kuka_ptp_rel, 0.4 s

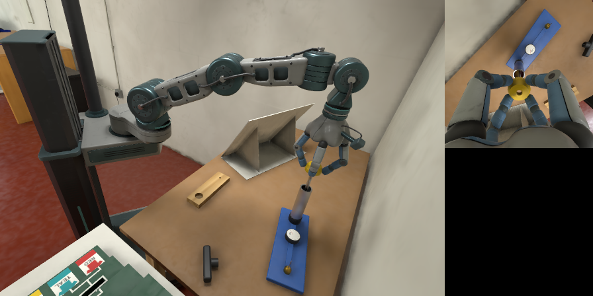R joints 65 -24 56 33 3 91 -170, 524 -495 995, 0 0 -100, -59 80 0, 42, tips 0 -30 157, 31 0 157, 0 31 157, -30 0 157. Torso joints 587. Base. Camera 34 -854 1372, 38 75 -54, 91 -41 8

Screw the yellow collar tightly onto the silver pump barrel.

PTP_REL {A1 1.84, A2 -2.35, A3 0.82, A4 0.22, A5 -0.13, A6 -1.04, A7 0.64}
GRIP(26.7)
